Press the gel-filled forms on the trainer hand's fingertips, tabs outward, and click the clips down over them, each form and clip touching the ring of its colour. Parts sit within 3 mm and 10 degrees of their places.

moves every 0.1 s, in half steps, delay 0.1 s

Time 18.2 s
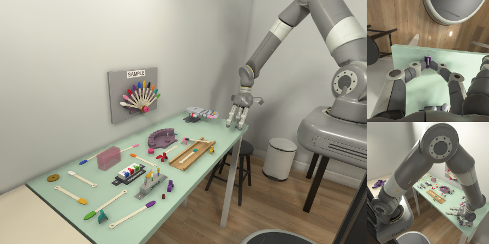C522 R585599503495599490453489412005t500484676i530625657m500512678r470625657e622450463

Rt500504500
R500492500t500500499m500499499
R500482500t500505497i500497503m500490495r500497503
R497458500t500512495i500493506m500480490r500493506
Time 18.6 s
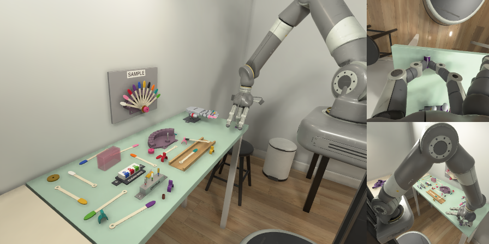C522 R585599503495599490453489412000t500487676i530625657m500509679r470625657e622450462

R490426502t500516493m500475487
R469406503500502500500i500492506r500492506
R441402507500504500500i500492506r500492506
R411420511499506499500i500492506r500492506
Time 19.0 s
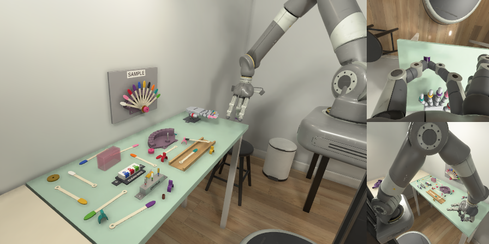C522 R582583504494599491453489413000t500488675i530618663m500507677r470618663e624443454

R390448516499508499500i500492505r500492505
R387474516500508500500i500492505r500492505
R401492513500508500500i500492505r500492505
R428500508i500492505r500492505
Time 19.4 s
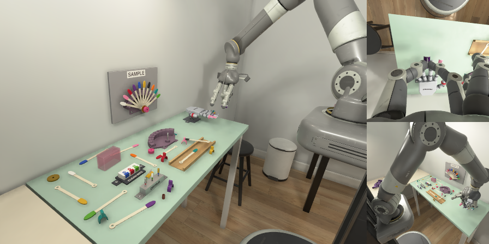C522 R562571506495599491449489415000t500488675i530609669m500507677r470609669e615443453

R459502505500502503500i500492505r500492505
R483502503
R496500501
hold
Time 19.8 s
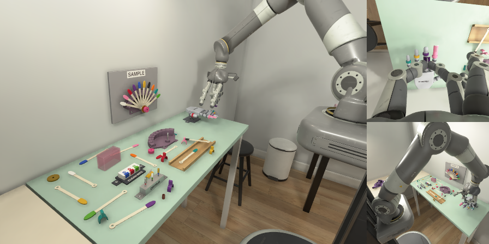C522 R549571508494599490446489417000t500488675i530600674m500507677r470600674e610447455

hold
hold
R514506491499500496500
R525514483496498493500
R525522483494498492500
